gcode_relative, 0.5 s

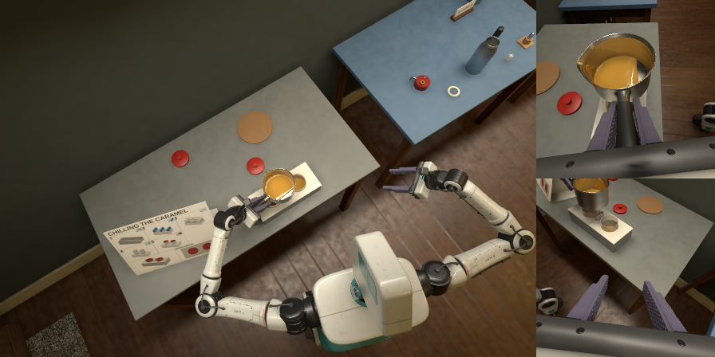R 433 -251 264, 42 52 -75, 78 -63 0, 64. L 504 241 183, 33 -60 -73, -87 -50 2, 27. Base. Camera 84 215 1630, 33 -1 -94, -25 -97 -8

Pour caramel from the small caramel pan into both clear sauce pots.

T2 G91 G1 X-13.2 Y10.5 Z3.0 A0.1 B-0.2 C-8.6 S0.3
